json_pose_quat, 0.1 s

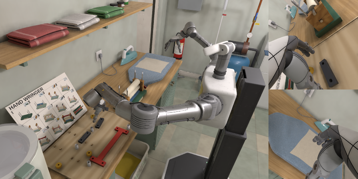R 412 -534 1106, 0 0 -100, 100 0 0, 104, tips 9 -10 133, 25 112 135, 7 113 135, -11 113 131. L 682 298 948, 18 1 -98, -12 99 -1, 95, tips 10 5 134, 26 -106 136, 6 -107 135, -11 -43 71. Base. Camera 164 1111 1747, 28 -79 -54, -93 -35 3
{"right": {"position": [0.412, -0.534, 1.106], "rotation": [0.001, -0.707, -0.707, 0.000], "gripper": 0.104, "thumb": [0.009, -0.010, 0.133], "index": [0.025, 0.112, 0.135], "middle": [0.007, 0.113, 0.135], "ring": [-0.011, 0.113, 0.131]}, "left": {"position": [0.682, 0.298, 0.948], "rotation": [0.089, -0.063, 0.994, -0.001], "gripper": 0.095, "thumb": [0.010, 0.005, 0.134], "index": [0.026, -0.106, 0.136], "middle": [0.006, -0.107, 0.135], "ring": [-0.011, -0.043, 0.071]}, "base": [0.000, 0.000, 0.000]}

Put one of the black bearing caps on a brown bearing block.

{"left": {"position": [0.682, 0.297, 0.946], "rotation": [0.088, -0.063, 0.994, 0.000], "index": [0.026, -0.107, 0.136]}}
